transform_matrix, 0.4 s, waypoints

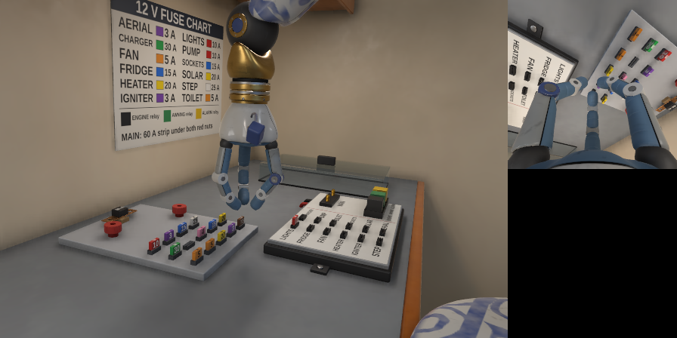R 505 4 85, 0 -1 -100, 96 28 0, 18, tips 0 -17 146, 14 9 146, -15 9 147. Base. Camera 145 435 254, 61 -76 -21, -77 -63 5
matrix: -0.275 0.961 0.003 0.505 0.961 0.275 -0.008 0.004 -0.009 0.001 -1.000 0.085; gripper: 0.018; thumb: 0.000 -0.017 0.146; index: 0.014 0.009 0.146; middle: -0.015 0.009 0.147
base: 0.000 0.000 0.000

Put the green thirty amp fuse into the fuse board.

matrix: -0.298 0.954 0.006 0.541 0.954 0.299 -0.005 0.110 -0.006 0.004 -1.000 0.071; thumb: 0.000 -0.016 0.146; index: 0.015 0.009 0.147; middle: -0.014 0.009 0.147
